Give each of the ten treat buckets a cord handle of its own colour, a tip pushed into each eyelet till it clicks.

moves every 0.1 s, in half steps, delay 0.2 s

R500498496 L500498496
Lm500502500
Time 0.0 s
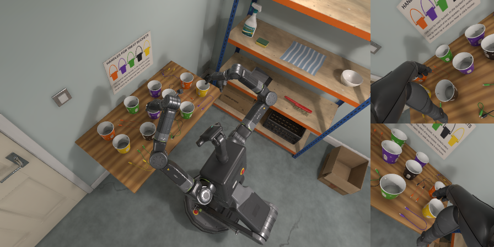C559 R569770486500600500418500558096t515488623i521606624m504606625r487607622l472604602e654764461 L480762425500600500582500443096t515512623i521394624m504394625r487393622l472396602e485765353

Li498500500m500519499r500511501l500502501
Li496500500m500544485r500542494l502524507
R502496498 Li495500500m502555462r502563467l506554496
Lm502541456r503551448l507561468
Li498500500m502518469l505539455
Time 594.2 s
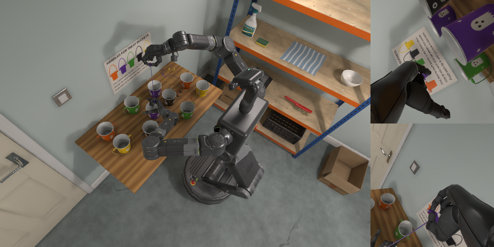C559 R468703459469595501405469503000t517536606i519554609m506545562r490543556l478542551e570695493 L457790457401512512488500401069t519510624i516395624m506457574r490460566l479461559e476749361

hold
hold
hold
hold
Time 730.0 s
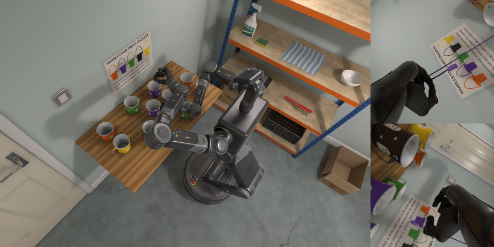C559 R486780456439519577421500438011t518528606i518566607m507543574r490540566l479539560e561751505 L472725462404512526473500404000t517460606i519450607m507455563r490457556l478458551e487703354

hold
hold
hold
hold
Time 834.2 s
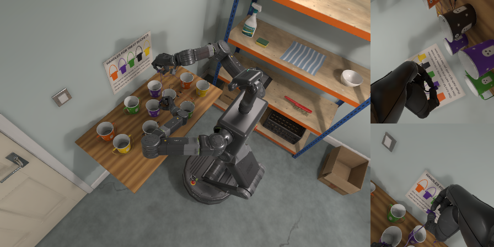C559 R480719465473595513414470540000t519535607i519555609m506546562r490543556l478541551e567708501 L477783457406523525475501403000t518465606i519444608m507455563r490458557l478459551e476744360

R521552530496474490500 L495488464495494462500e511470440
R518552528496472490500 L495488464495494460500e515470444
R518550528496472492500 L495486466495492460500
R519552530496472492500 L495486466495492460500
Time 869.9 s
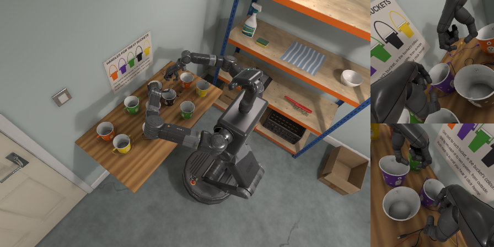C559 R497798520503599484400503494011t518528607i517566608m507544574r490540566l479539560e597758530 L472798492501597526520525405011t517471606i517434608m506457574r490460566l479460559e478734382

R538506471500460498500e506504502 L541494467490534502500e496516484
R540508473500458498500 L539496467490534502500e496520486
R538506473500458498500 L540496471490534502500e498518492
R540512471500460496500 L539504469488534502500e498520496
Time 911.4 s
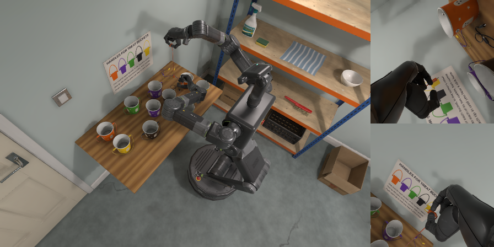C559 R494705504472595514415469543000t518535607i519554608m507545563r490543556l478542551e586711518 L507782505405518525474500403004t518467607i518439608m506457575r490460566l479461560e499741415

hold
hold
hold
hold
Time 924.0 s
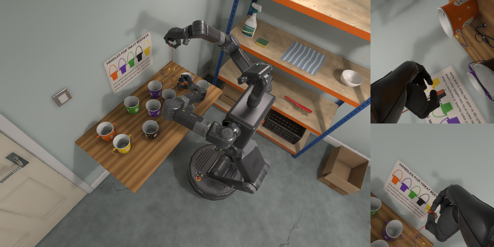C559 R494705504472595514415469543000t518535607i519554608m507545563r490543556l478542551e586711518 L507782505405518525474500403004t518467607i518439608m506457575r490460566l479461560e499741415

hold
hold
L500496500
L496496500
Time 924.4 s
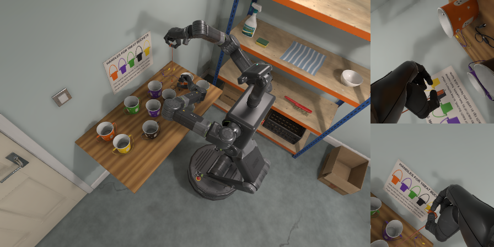C559 R494705504472595514415469543000t518535607i519554608m507545563r490543556l478542551e586711518 L507782505405518525474500403004t518467607i518439608m506457575r490460566l479461560e499741415

L490498502
L486498502
L486498502
L486498502
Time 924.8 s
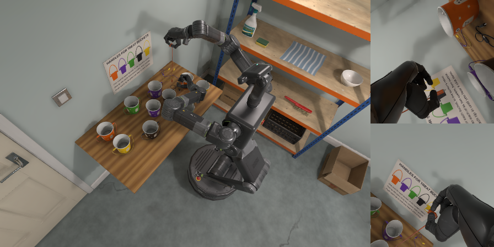C559 R494705504472595514415469543000t518535607i519554608m507545563r490543556l478542551e586711518 L506782506405518525474500403004t518467607i518439608m506457575r490460566l479461560e499741415

L484498504
L482498504
L484498504
L486498502
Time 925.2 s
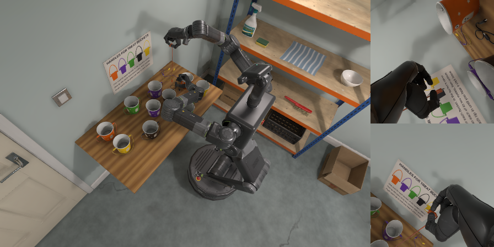C559 R494705504472595514415469543000t518535607i519554608m507545563r490543556l478542551e586711518 L503782506405518525474500403004t518467607i518439608m506457575r490460566l479461560e498741414

L490498500
L494498500
L498498500
hold
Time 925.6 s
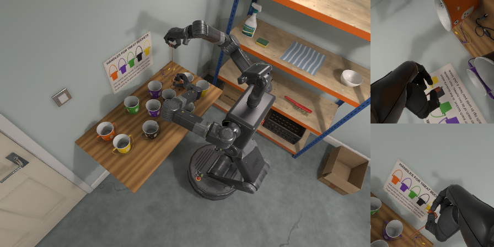C559 R494705504472595514415469543000t518535607i519554608m507545563r490543556l478542551e586711518 L499782507405518525474500403004t518467607i518439608m506457575r490460566l479461560e497741412

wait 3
L500498498
L498498500
L494498500
L494500500
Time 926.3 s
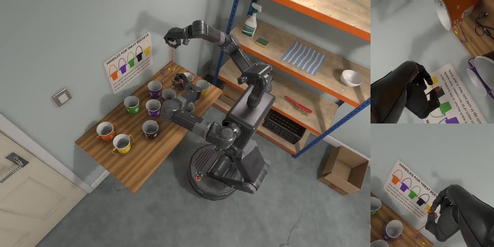C559 R494705504472595514415469543000t518535607i519554608m507545563r490543556l478542551e586711518 L499782507405518525474500403004t518467607i518439608m506457575r490460566l479461560e497741412

L494500500
L494500500
L494498500
L494498500e500494500
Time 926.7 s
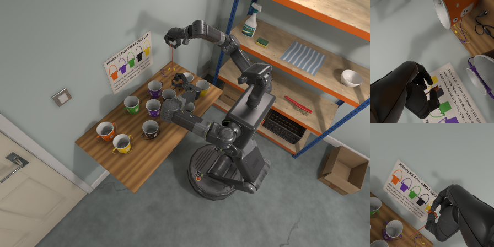C559 R494705504472595514415469543000t518535607i519554608m507545563r490543556l478542551e586711518 L497782508405518525474500403004t518467607i518439608m506457575r490460566l479461560e497742412

L494498500
L496498500
hold
hold
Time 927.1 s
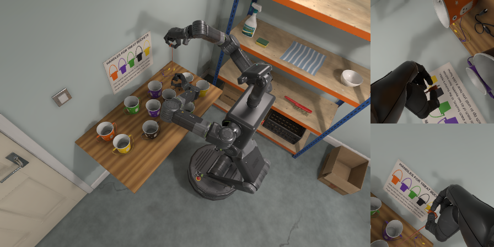C559 R494705504472595514415469543000t518535607i519554608m507545563r490543556l478542551e586711518 L496783508405518525474500403004t518467607i518439608m506457575r490460566l479461560e497741412

hold
hold
L500498498
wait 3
Lt500495500i500505501
hold
Li501505500
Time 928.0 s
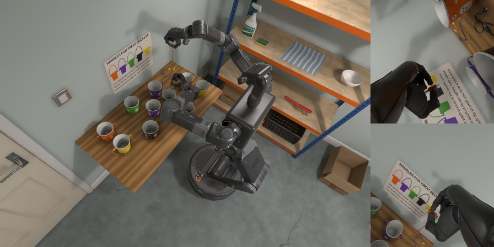C559 R494705504472595514415469543000t518535607i519554608m507545563r490543556l478542551e586711518 L495783508405518525474500403004t518467607i518439608m506457575r490460566l479461560e497741412

Li501506499
Li501506499
Lt500499500
Lt500497500
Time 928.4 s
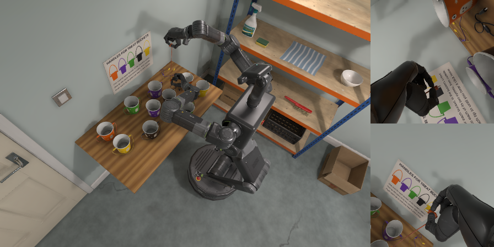C559 R494705504472595514415469543000t518535607i519554608m507545563r490543556l478542551e586711518 L495783508405518525474500403000t518462607i519446608m506457574r490460566l479461560e497741411

Lt500496500
Lt500500499
Lt500498498i500504498m500500498r500500499l500500499
Lt501496497i501505497m500500497r500500497l501500497
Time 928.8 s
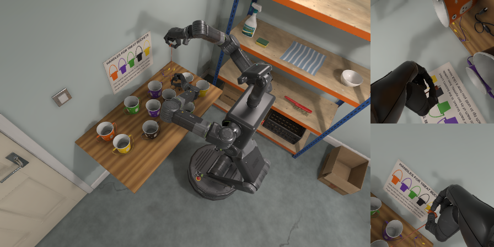C559 R494705504472595514415469543000t518535607i519554608m507545563r490543556l478542551e586711518 L495783508405518525474500403000t518460607i519448608m506457574r490460566l479461560e497741411

Lm500500497
Lm500500497r500500497l501500497
Lt500496498m500500497r500500497l500500498
Lm500500497r500500497l500500498
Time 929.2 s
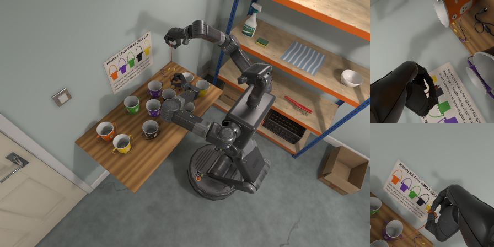C559 R494705504472595514415469543000t518535607i519554608m507545563r490543556l478542551e586711518 L495783508405518525474500403000t518460606i520449607m506457571r490460563l479461557e497741412

Lm500500497r500500497l500500498
Lm500500497r500500497l500499498
Lm500500497r500499498l500499498
Lm500499498
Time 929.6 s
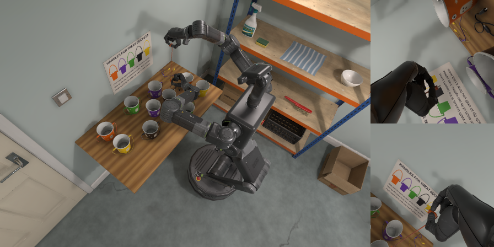C559 R494705504472595514415469543000t518535607i519554608m507545563r490543556l478542551e586711518 L495783508405518525474500403000t517460606i520449607m506457568r490460560l479460555e497741412

Lm500499498r499499499l500499499
Lr499499499l500499499
hold
Lr500499499
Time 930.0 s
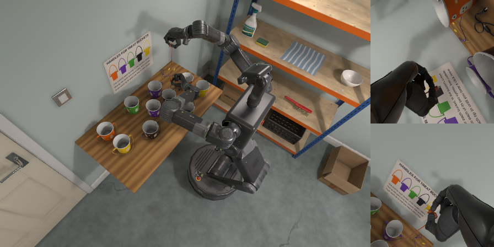C559 R494705504472595514415469543000t518535607i519554608m507545563r490543556l478542551e586711518 L495783508405518525474500403000t517460606i520449607m506456565r490459558l478459553e497741412

hold
hold
hold
hold
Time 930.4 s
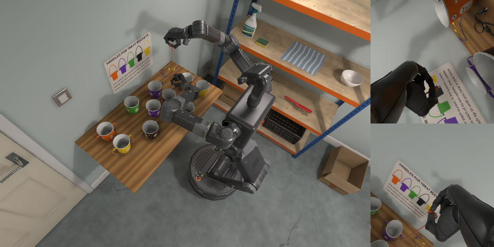C559 R494705504472595514415469543000t518535607i519554608m507545563r490543556l478542551e586711518 L495783508405518525474500403000t517460606i520449607m506456564r490458557l478459552e497741412

hold
hold
hold
hold
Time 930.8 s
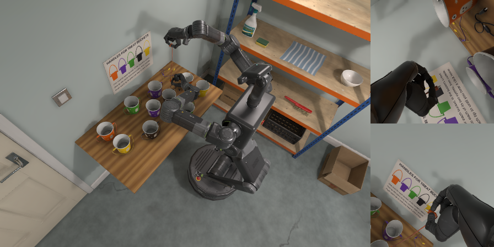C559 R494705504472595514415469543000t518535607i519554608m507545563r490543556l478542551e586711518 L495783508405518525474500403000t517460606i520449607m506456564r490458557l478459552e497741412

hold
hold
hold
hold
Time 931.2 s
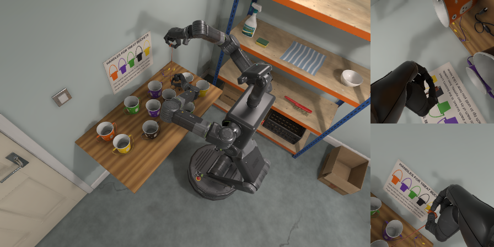C559 R494705504472595514415469543000t518535607i519554608m507545563r490543556l478542551e586711518 L495783508405518525474500403000t517460606i520449607m506456564r490458557l478459552e497741412

hold
hold
hold
hold
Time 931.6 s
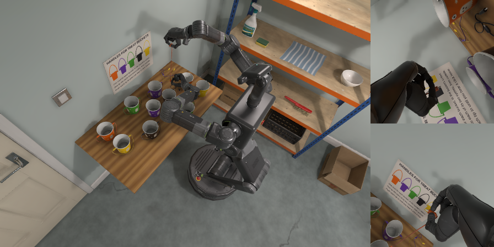C559 R494705504472595514415469543000t518535607i519554608m507545563r490543556l478542551e586711518 L495783508405518525474500403000t517460606i520449607m506456564r490458557l478459552e497741412

hold
hold
hold
hold
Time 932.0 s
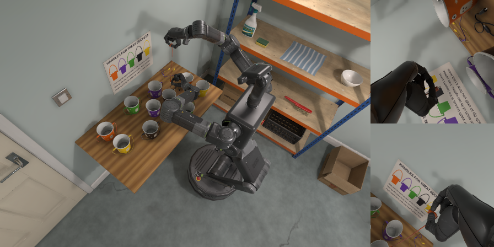C559 R494705504472595514415469543000t518535607i519554608m507545563r490543556l478542551e586711518 L495783508405518525474500403000t517460606i520449607m506456564r490458557l478459552e497741412

hold
Lt501497499i500503499m500500501
Lt500501499i499498499m500501504r500501502l500500502
Lt500505501i499492500m500500506r500502506l501502504
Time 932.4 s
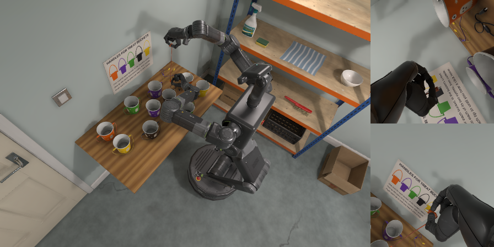C559 R494705504472595514415469543000t518535607i519554608m507545563r490543556l478542551e586711518 L495783508405518525474500403000t517460606i520449607m506456564r490458557l478459552e497741412

Lt500507501i498490500m500500504r500501505l501502506
Lt500506501i499492501m500502504
Lt500503500m500501504r500500502l500501503
Lr500500502l500500502
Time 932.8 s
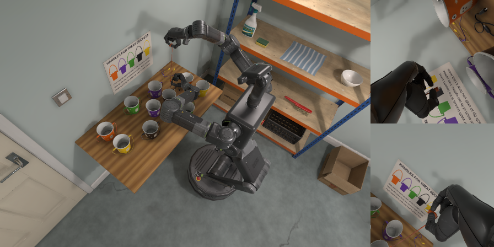C559 R494705504472595514415469543000t518535607i519554608m507545563r490543556l478542551e586711518 L495783508405518525474500403002t517465607i518441607m506456570r490459563l479461557e497741412

Lr500500502
Lm500499502r500500502
Lm500499501
hold
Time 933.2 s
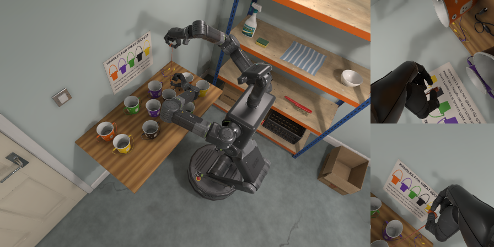C559 R494705504472595514415469543000t518535607i519554608m507545563r490543556l478542551e586711518 L495783508405518525474500403004t517467607i518439608m506457573r490459565l479461560e497741412

hold
hold
hold
hold
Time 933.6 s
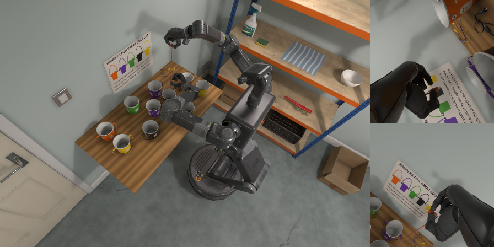C559 R494705504472595514415469543000t518535607i519554608m507545563r490543556l478542551e586711518 L495783508405518525474500403005t517467607i518439608m506456574r490460566l479461560e497741412

hold
L500500498
hold
hold
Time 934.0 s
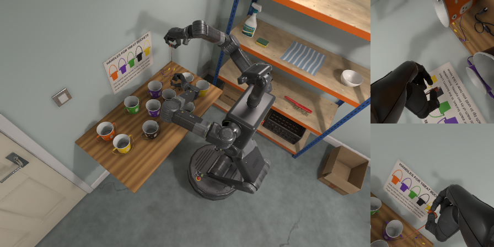C559 R494705504472595514415469543000t518535607i519554608m507545563r490543556l478542551e586711518 L495783508405518525474500403005t517467607i518439608m506456574r490460566l479461560e497741412

L500498500
hold
hold
hold
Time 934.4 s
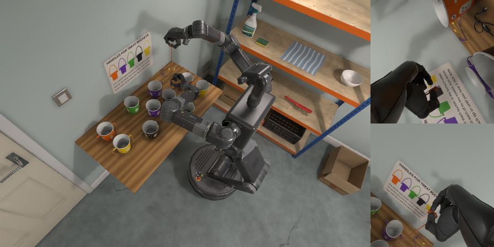C559 R494705504472595514415469543000t518535607i519554608m507545563r490543556l478542551e586711518 L495783508405518525474500403005t517467607i518439608m506456574r490460566l479461560e497741411

hold
hold
hold
hold
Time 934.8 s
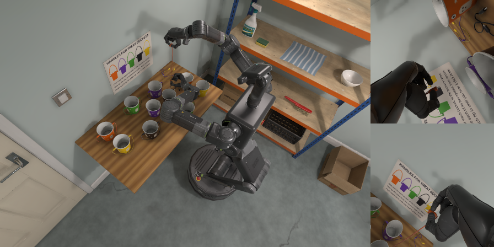C559 R494705504472595514415469543000t518535607i519554608m507545563r490543556l478542551e586711518 L495783508405518525474500403005t517467607i518439608m506456574r490460566l479461560e497741411

hold
hold
hold
hold
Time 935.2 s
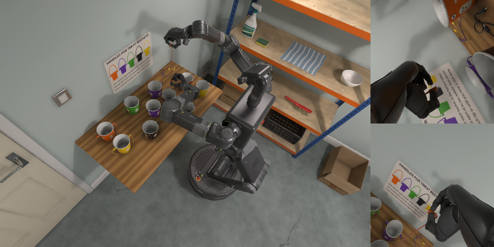C559 R494705504472595514415469543000t518535607i519554608m507545563r490543556l478542551e586711518 L495783508405518525474500403005t517467607i518439608m506456574r490460566l479461560e497741411

hold
hold
hold
hold
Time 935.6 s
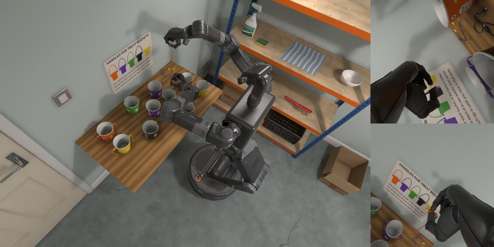C559 R494705504472595514415469543000t518535607i519554608m507545563r490543556l478542551e586711518 L495783508405518525474500403005t517467607i518439608m506456574r490460566l479461560e497741411

hold
hold
hold
hold
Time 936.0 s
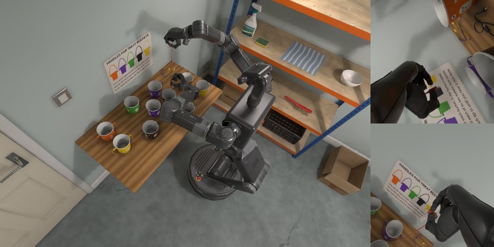C559 R494705504472595514415469543000t518535607i519554608m507545563r490543556l478542551e586711518 L495783508405518525474500403005t517467607i518439608m506456574r490460566l479461560e497741411

hold
hold
hold
hold
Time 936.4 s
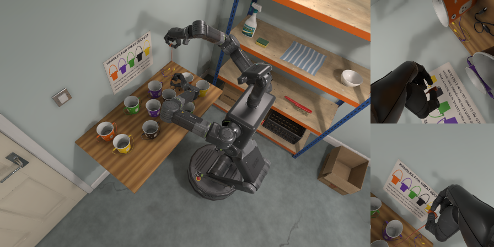C559 R494705504472595514415469543000t518535607i519554608m507545563r490543556l478542551e586711518 L495783508405518525474500403005t517467607i518439608m506456574r490460566l479461560e497741411

hold
hold
hold
Rt501511495i503488491
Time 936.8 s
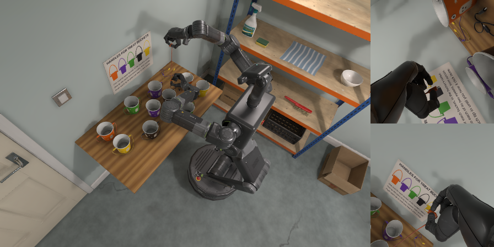C559 R494705504472595514415469543000t518535607i519554608m507545563r490543556l478542551e586711518 L495783508405518525474500403005t517467607i518439608m506456574r490460566l479461560e497741411

hold
hold
hold
hold
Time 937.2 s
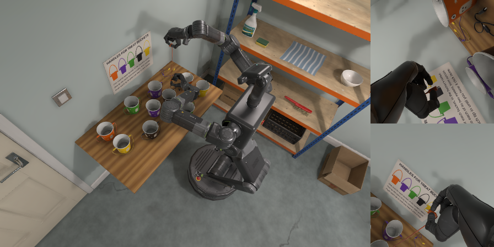C559 R494705504472595514415469543000t518535607i519554608m507545563r490543556l478542551e586711518 L495783508405518525474500403005t517467607i518439608m506456574r490460566l479461560e497741411

hold
hold
hold
hold
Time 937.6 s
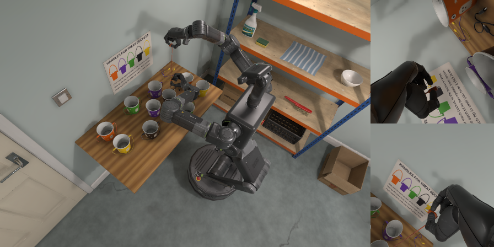C559 R494705504472595514415469543000t518535607i519554608m507545563r490543556l478542551e586711518 L495783508405518525474500403005t517467607i518439608m506456574r490460566l479461560e497741411

hold
hold
hold
hold
